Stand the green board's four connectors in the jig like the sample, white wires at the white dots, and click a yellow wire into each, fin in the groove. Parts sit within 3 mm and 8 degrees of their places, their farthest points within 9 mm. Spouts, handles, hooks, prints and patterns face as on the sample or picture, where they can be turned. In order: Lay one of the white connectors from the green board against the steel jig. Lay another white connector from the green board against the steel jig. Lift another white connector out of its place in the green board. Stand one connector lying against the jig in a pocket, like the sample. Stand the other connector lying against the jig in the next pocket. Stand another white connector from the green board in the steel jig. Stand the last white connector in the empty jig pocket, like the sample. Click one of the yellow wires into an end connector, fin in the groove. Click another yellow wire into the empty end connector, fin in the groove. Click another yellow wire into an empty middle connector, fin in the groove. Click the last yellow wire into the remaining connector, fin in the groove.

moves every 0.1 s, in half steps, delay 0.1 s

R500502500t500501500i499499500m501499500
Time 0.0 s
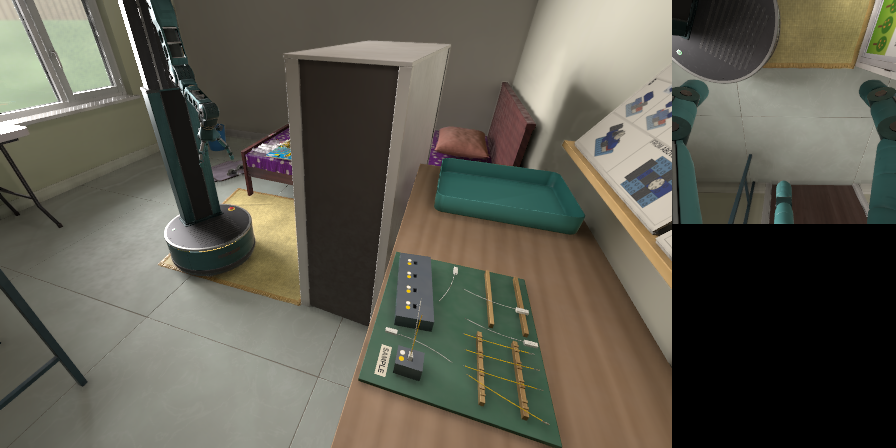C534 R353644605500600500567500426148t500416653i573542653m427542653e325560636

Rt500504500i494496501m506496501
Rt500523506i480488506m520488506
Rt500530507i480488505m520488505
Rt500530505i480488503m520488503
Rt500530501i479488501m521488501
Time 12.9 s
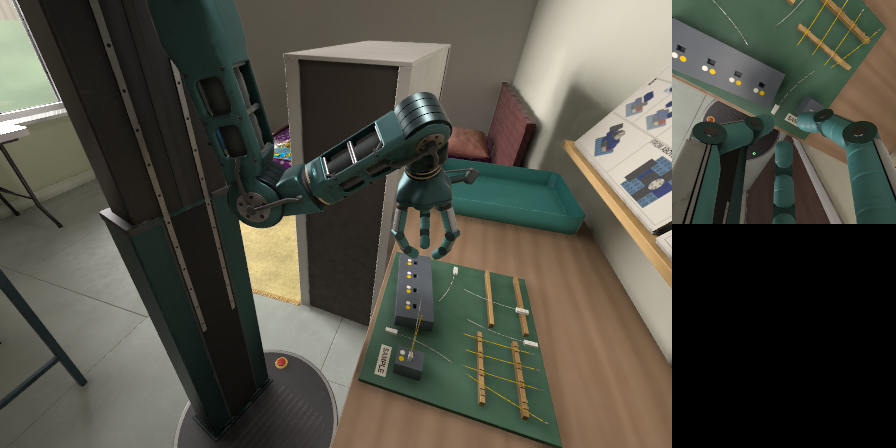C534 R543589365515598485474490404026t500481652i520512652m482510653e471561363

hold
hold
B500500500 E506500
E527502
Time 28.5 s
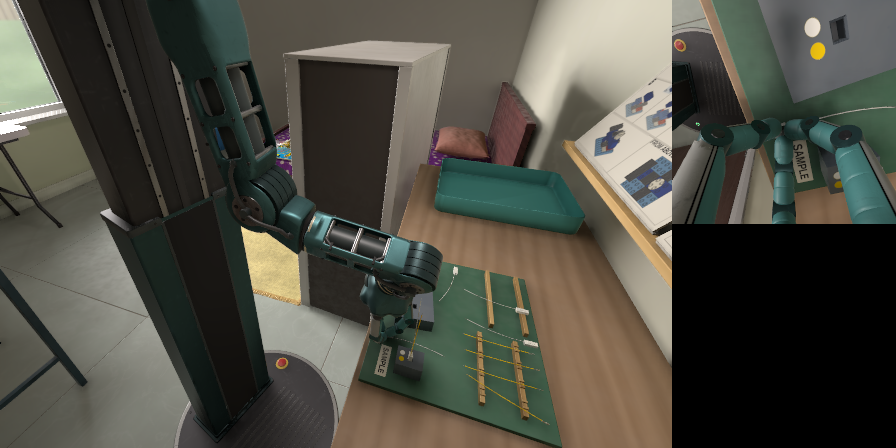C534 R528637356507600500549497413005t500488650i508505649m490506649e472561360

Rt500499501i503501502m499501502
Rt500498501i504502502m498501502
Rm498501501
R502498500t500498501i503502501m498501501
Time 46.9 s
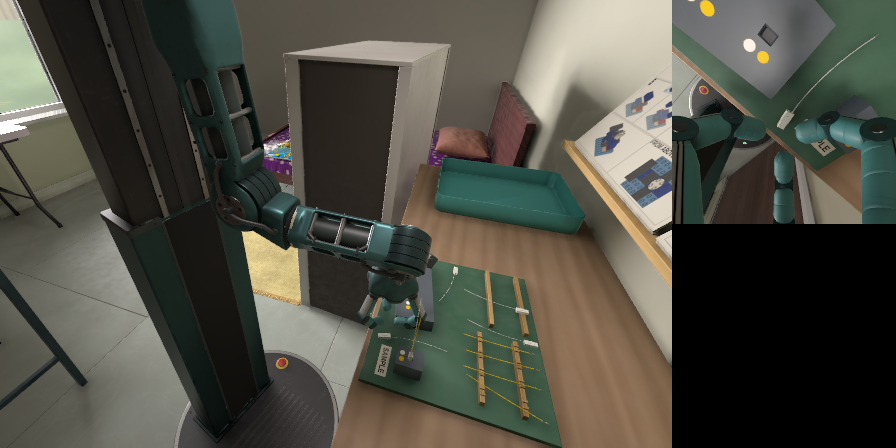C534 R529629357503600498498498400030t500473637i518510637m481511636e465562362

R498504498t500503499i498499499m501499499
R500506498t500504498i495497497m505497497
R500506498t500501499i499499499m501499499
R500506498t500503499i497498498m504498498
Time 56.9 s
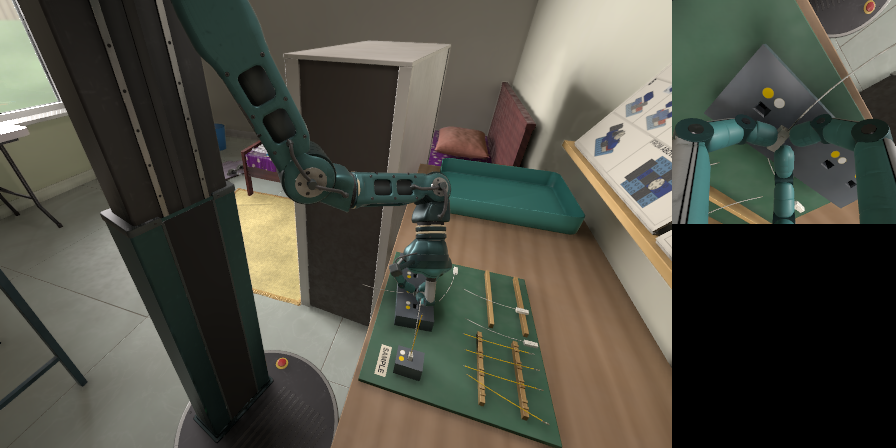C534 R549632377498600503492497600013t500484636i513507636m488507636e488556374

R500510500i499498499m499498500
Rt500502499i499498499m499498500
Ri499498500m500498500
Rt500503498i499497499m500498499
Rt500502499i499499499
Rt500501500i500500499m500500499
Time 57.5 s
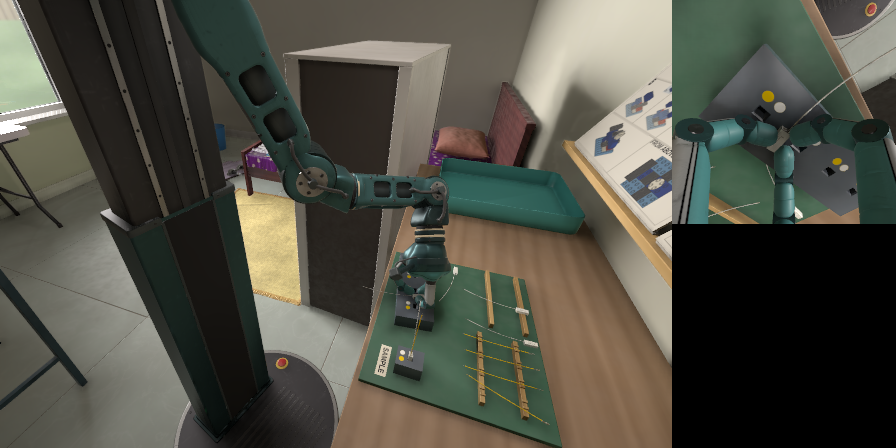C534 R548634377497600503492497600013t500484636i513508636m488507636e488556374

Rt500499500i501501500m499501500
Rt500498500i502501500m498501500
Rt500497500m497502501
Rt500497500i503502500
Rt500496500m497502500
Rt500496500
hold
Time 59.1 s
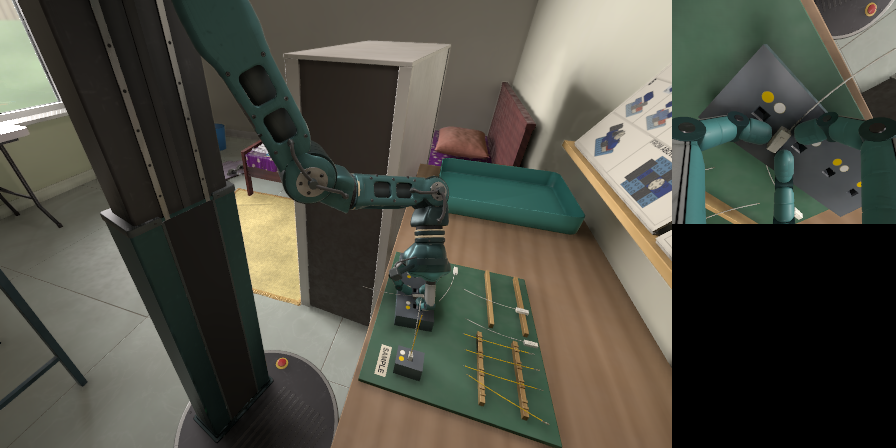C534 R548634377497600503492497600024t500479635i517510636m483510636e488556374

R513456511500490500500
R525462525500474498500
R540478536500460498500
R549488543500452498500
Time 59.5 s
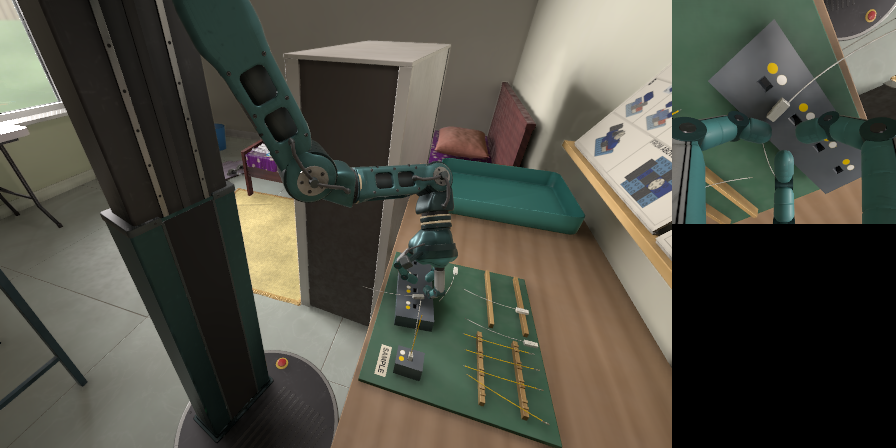C534 R553627381498600502478497597025t500479636i518510636m482510636e488556375

R549490545500450498500
R549488547500452498500
R549488547500452498500
R549488545500452498500
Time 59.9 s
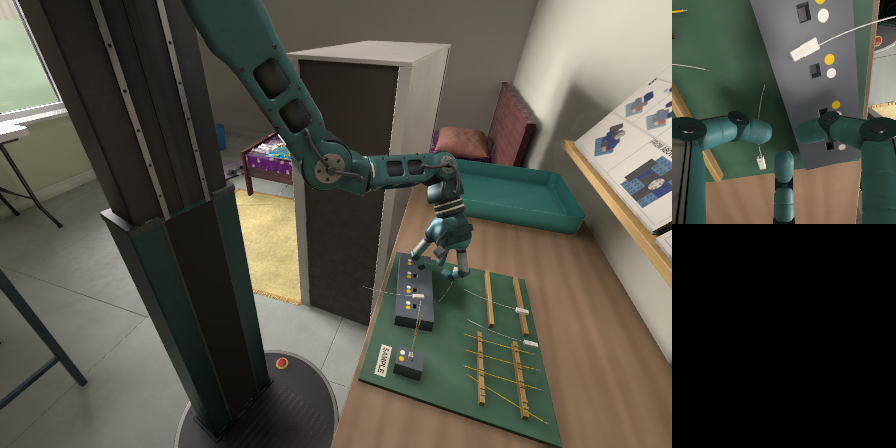C534 R564624391498600501444498583025t500479636i518510636m482510636e494552380

R549488545500452496500
R551486545500452496500
R549488545500452498500
R547488543500454498500
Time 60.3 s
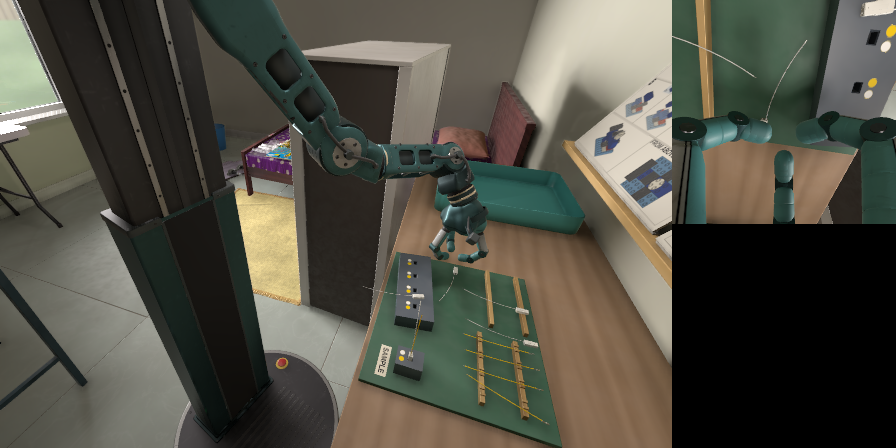C534 R574622401499600500418499557025t500479636i518510636m482510636e501547384

R540490538500458498500
R525492523502474498500
hold
R500500500
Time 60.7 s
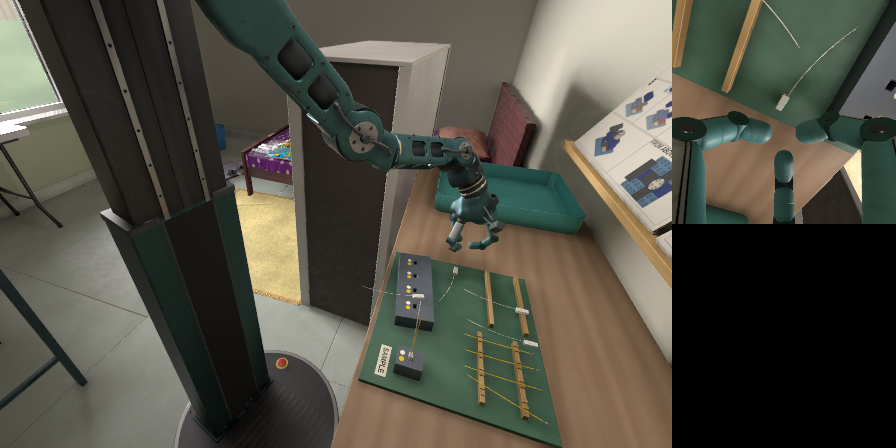C534 R582620407500600500406500535025t500479636i518510636m482510636e508542388

hold
hold
R500502500
R500510500e500510500
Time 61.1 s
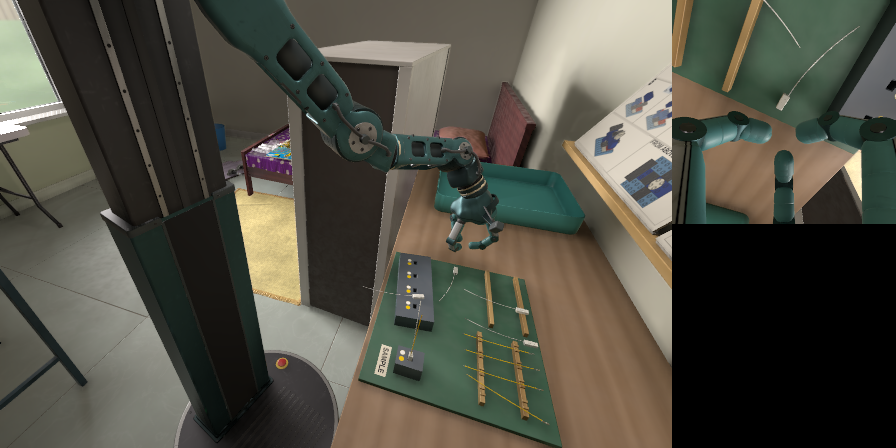C534 R581620407500600500407500536025t500479636i518510636m482510636e508542387

R500526500e500528500
R500542498e500540500
R500548498e502540502
R500548500e504536502
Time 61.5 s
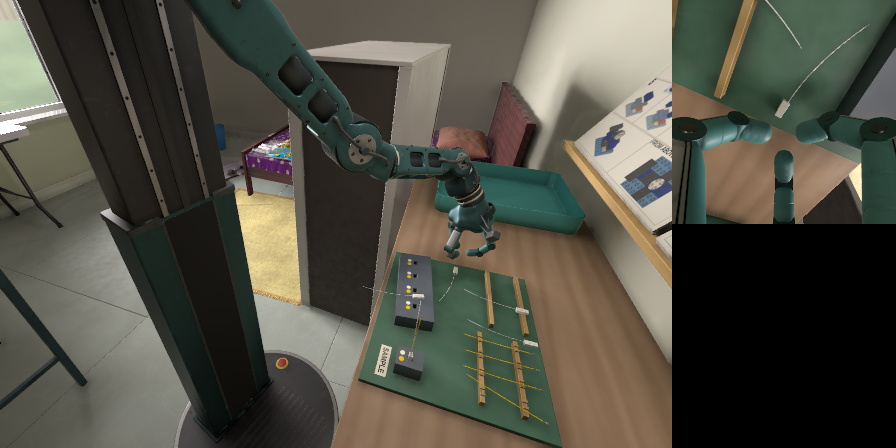C534 R581627407500600500407500536025t500479636i518510636m482510636e508547387

R500542500e502538502
R500528500e496544498
R500510500e494530498
hold
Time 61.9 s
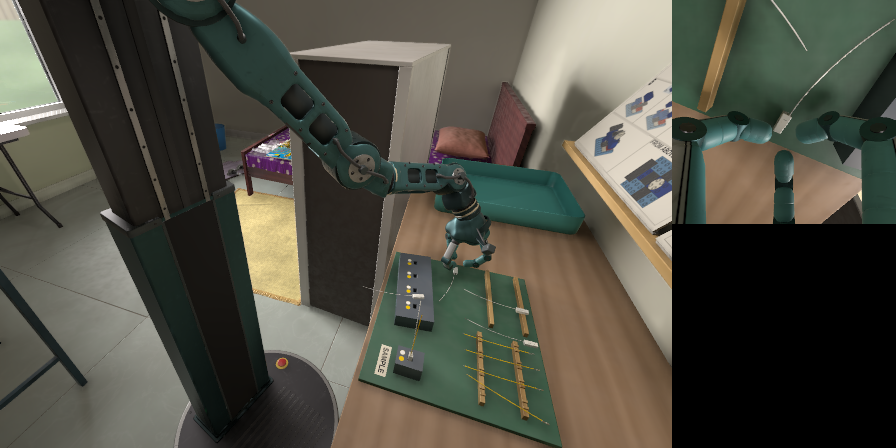C534 R581635407500600500407500536025t500479636i518510636m482510636e508555387

hold
hold
hold
R498518502500498500500
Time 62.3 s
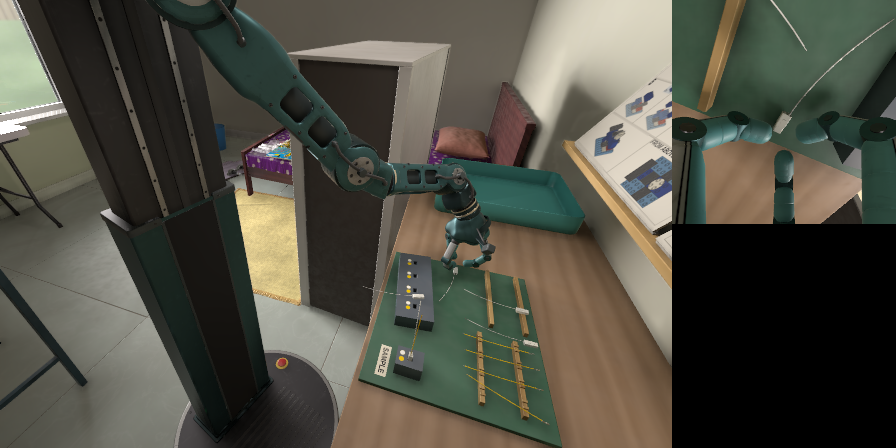C534 R581634407500600500407500536025t500479636i518510636m482510636e507557387

R498532502
R498532500498498500500
R500522500
R498516500
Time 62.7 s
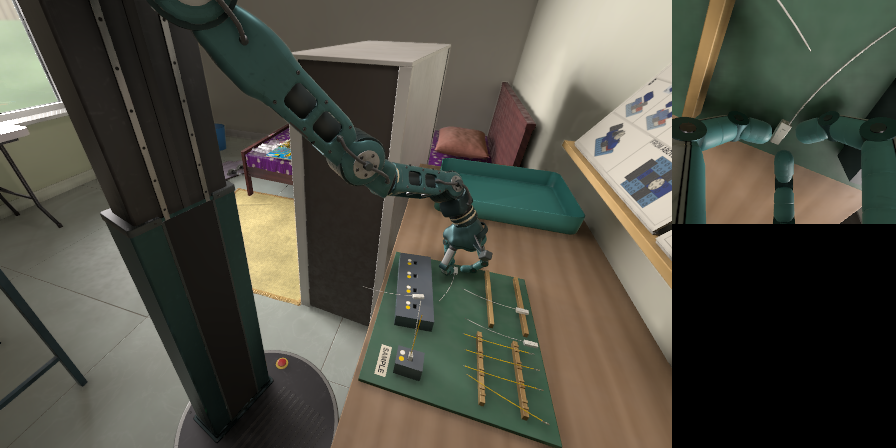C534 R581639407500600500406500535025t500479636i518510636m482510636e510554389

R500510500
hold
R500502500
hold
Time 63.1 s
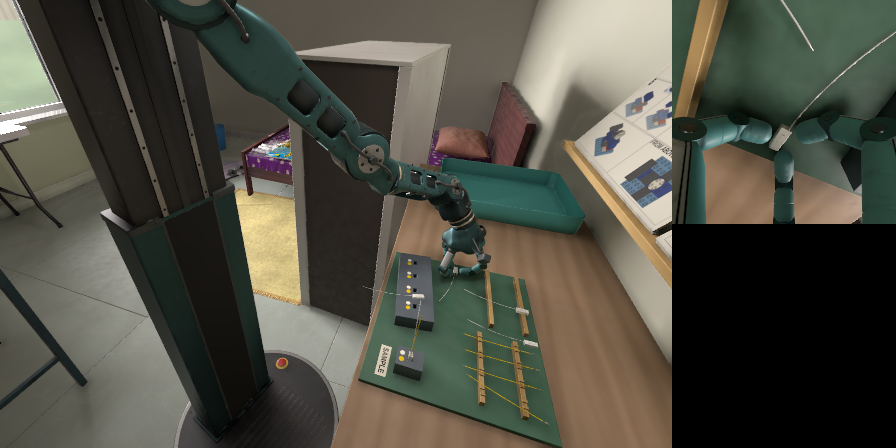C534 R581642407500600499406500534025t500479636i518510636m482510636e512552390

hold
R500502498502500502500t500503500i498499500m502499500
R500504498t500505500i496498500m504498500
hold
Rt500504501i496498501m504498501
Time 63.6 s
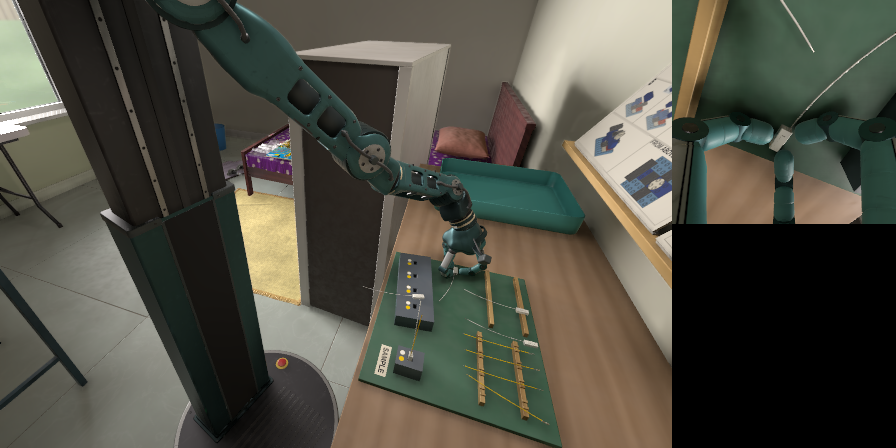C534 R581642407500600500406500535022t500481636i517510636m483510636e512552390

Rt500503501i496498501m504498501
Rt500499500i500500501m500500501
Rt500500499i498499498m502499498
Rt500502497i496498496m503498496
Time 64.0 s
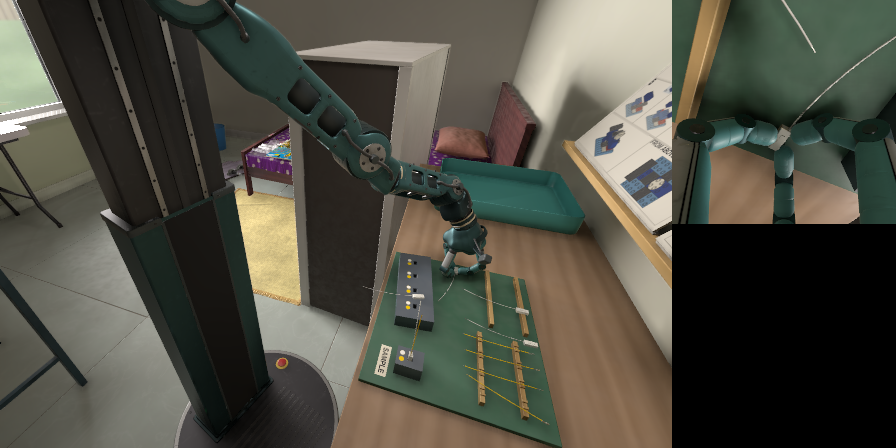C534 R581642407500600500406500534015t500484637i514508637m487508637e513551390

Rm503498497
Rt500503499i496498498m503498499
Rm502499500
hold
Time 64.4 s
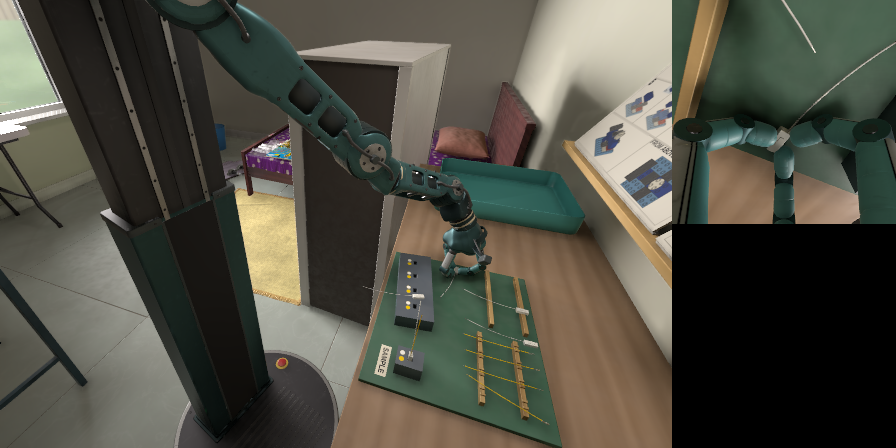C534 R581642407500600500406500534014t500484635i513508635m488507635e513551390

hold
R498486500
R498466500
R492446498500506498500t500502499i498498499m500499500
R482442497500516498500i498498499
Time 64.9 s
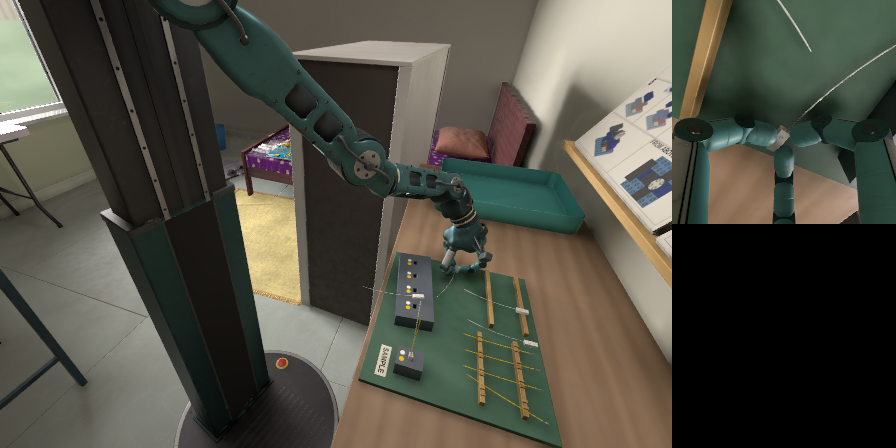C534 R581639407500600500406499535013t500484636i513508636m488507635e509555388

R467462492500532500500i498498499m500499500
R457486489500546502500t500503499i498497498
R453498489500554502500t500503498i497497497m501499499
R453500489498556500500t500504498i497496497m502498499
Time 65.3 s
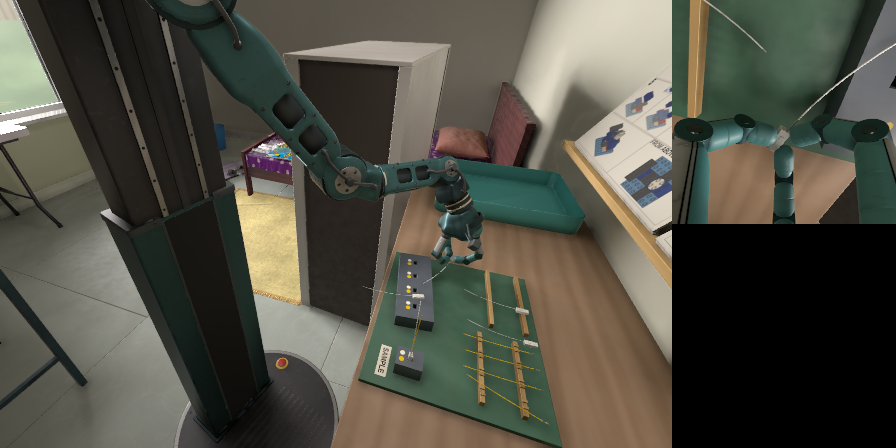C534 R574630406500600501416500555013t500484636i513508636m488507636e501561386

R451500487498554500500i497496497m502498499
R451498487500554502500i497496497m502498499
R451500487500554502500i497496497m501498499
R453500489500554502500i497496497m501498499
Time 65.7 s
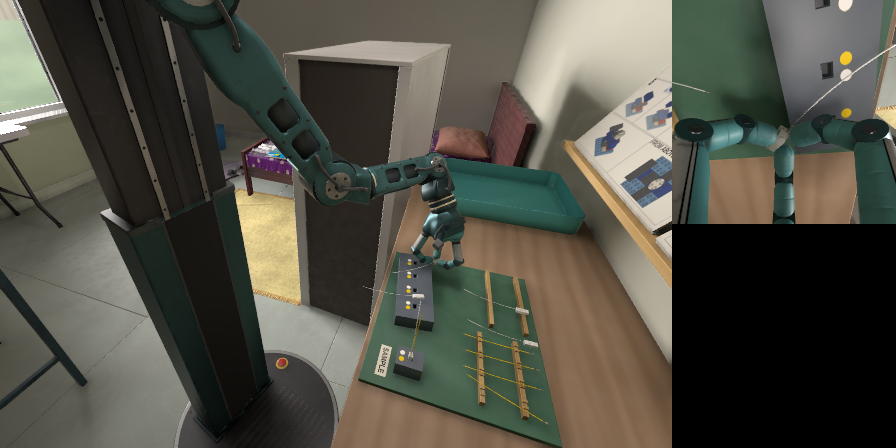C534 R564630403501600500445500584013t500484636i513507636m488507636e497564386

R457504491500548502500i497496497m501498499
R465510492500540502500i497496497m501498499
R480516495500524502500t500503499i497496498m500499500
R492520496i498497498m499499500
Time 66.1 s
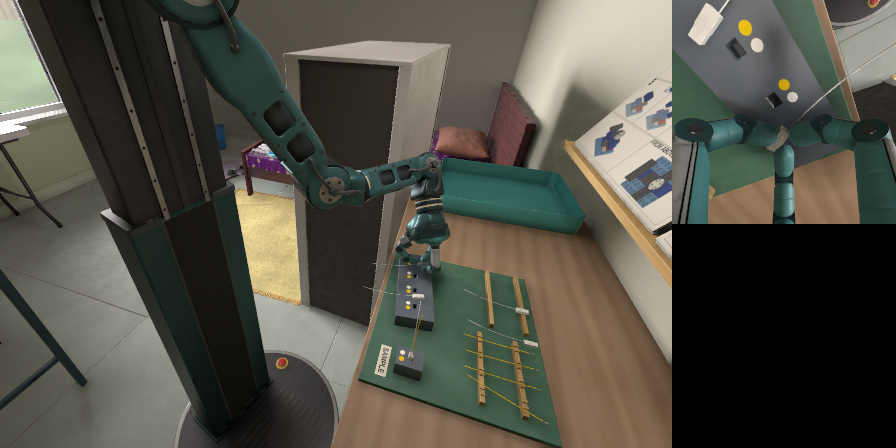C534 R555631401500600501479500598013t500484636i513507636m488507636e494566385

R498514498i498497498m499499500
Rt500503498i498497498m500499500
Ri498497498m500498499
Ri498497499m500499500
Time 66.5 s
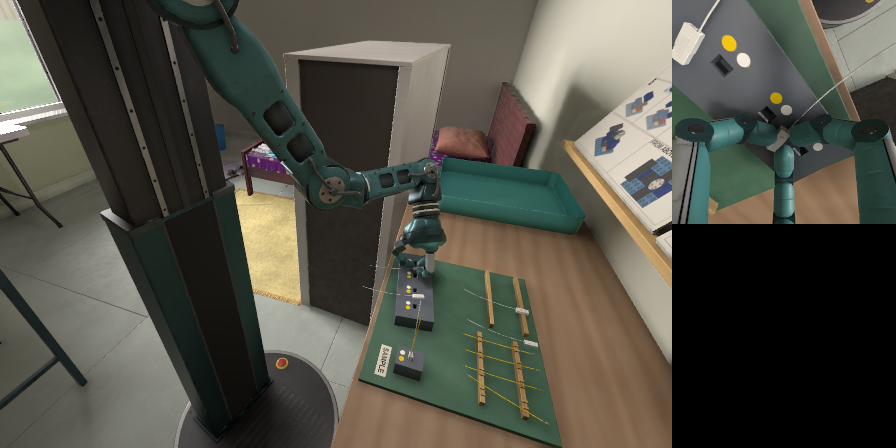C534 R554634401500600500482500598013t500484636i513507636m488507636e494566385

Rt500502499i498498499m500499500
Rt500501500i499499500
Rt500499500i501500500m499500500
Ri501501500m499501500
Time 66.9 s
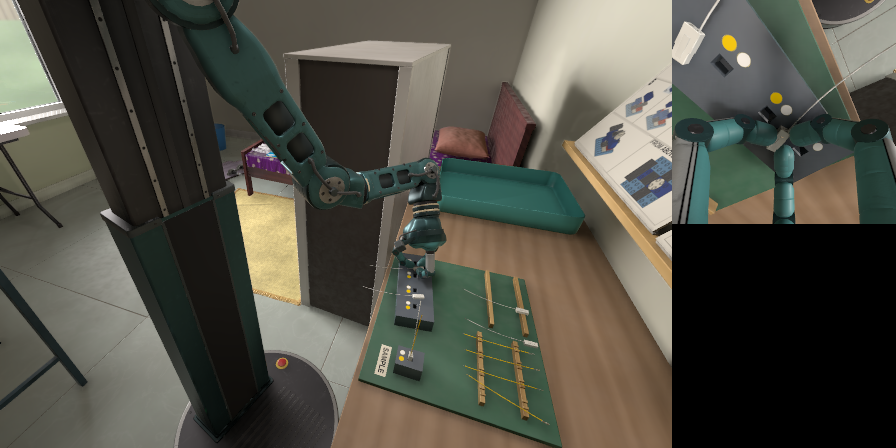C534 R554634401500600500482499598013t500484636i513507636m488507636e494566385

Rt500498500i502501500m498501500
Rt500497500i503502500m497502500
Rt500495500i504503500m496503500
Rt500495500i505503500
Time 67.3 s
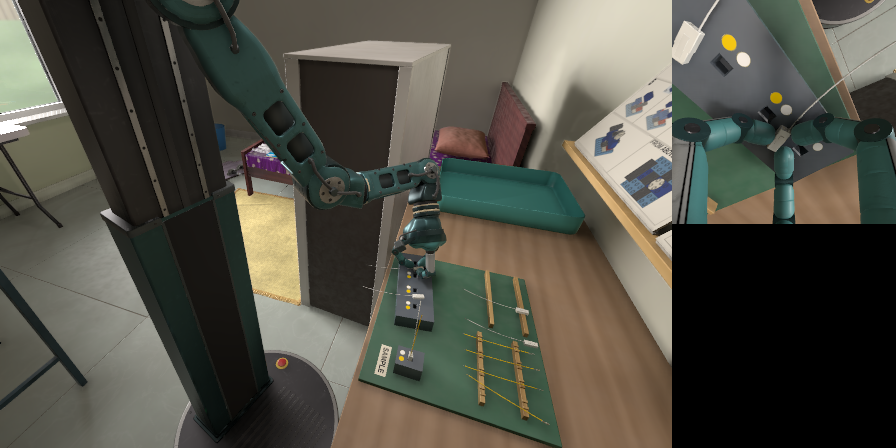C534 R554634401500600500482499598018t500481636i515509636m486508636e494566385

Rt500496500
Ri501501500
hold
Rt500500501
Rt500501500
hold
Rt500501500
Rt500501500
hold
R502496498
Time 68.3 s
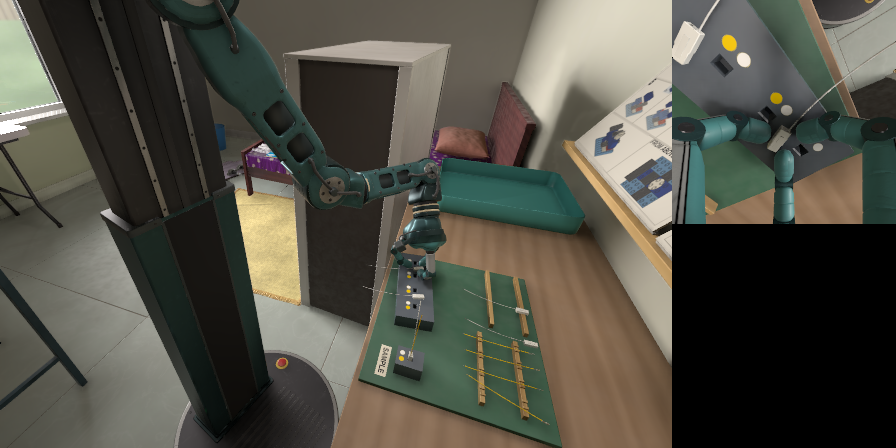C534 R554634401500600500482499598025t500478636i518511636m483510636e494566385

R509478487500498500500t500501501
R520464471500494498500m499501500
R539478444498490500500
R555502419498488500500m499501501
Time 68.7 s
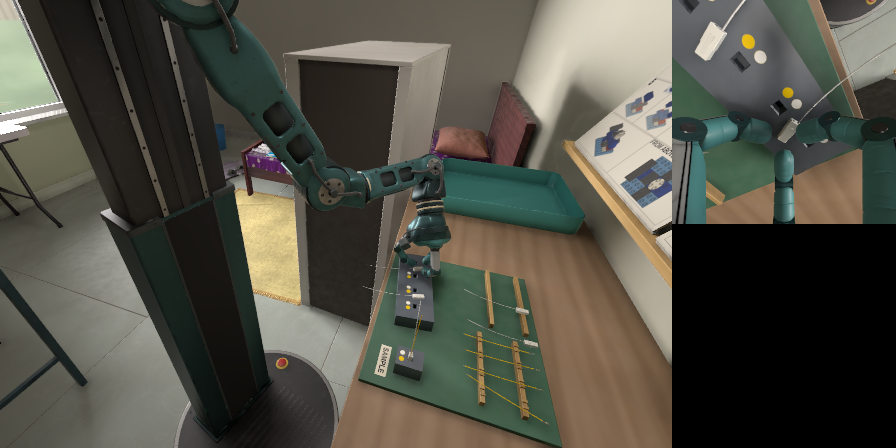C534 R556630398500600501480499598025t500479636i518511636m483510636e494566384

R565514408500486500500t500499500
R565516408500486498500
R563514412500486498500
R559512416498486498500
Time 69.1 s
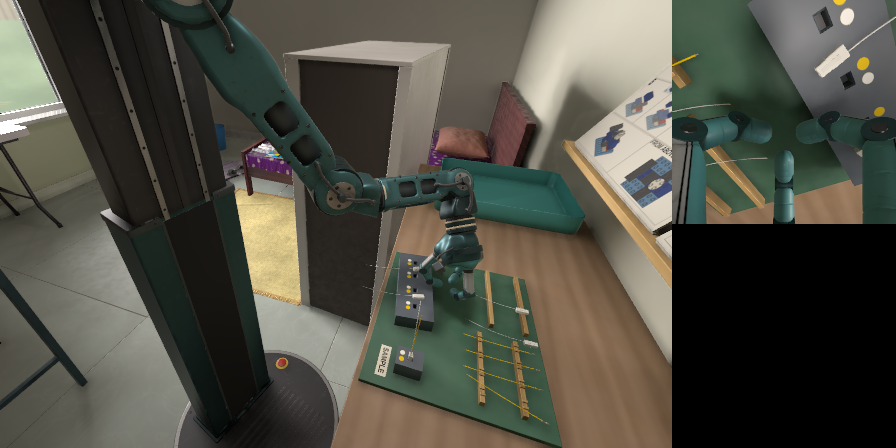C534 R569632379500600500470500596026t500479637i518511636m482511637e501564377

R546510431498488498500
R533508450500492498500
R519504475i500500501
hold
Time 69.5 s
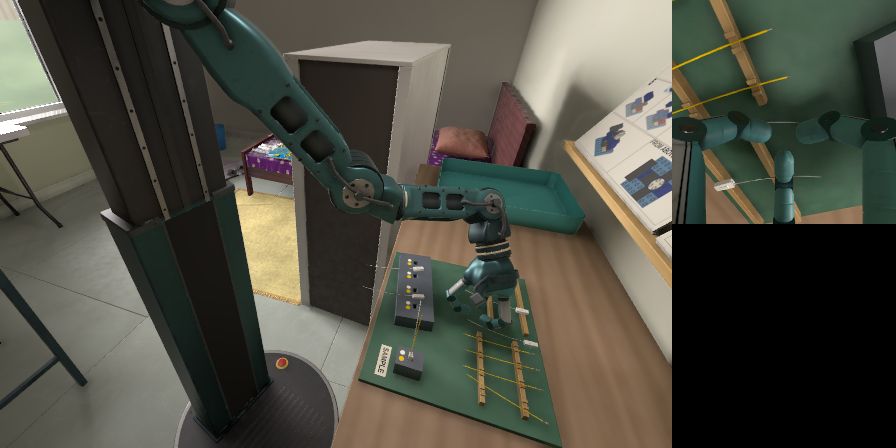C534 R579634364500600500462500593026t500478637i518511636m482511637e509559372

R500500500
hold
R500502500500498500500t500503500i497498500m503498500
R500518500500494500500t500502499i497498498m503498498
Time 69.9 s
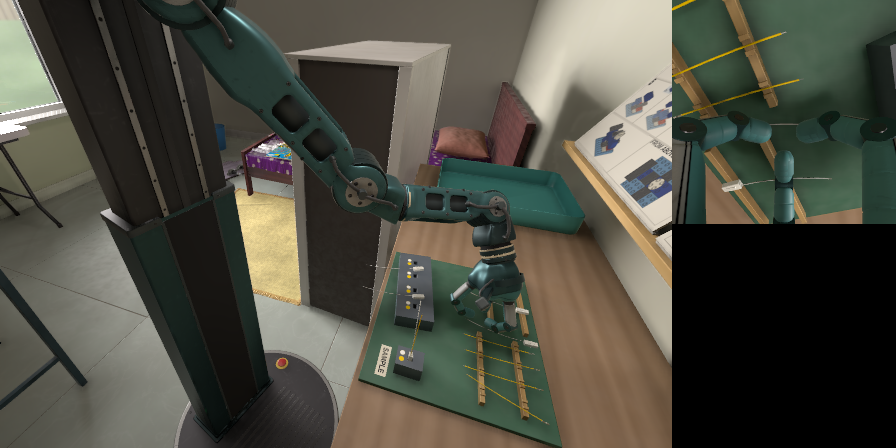C534 R580634363500600500462500593026t500478637i518511637m482511637e510558371

R500532500500492500500t500507496i491495494m509495494
R502530500t500500499i498499499m501499499
R502522500t500504498i494496497m506497497
R500516502t500499502i503502503m497502503
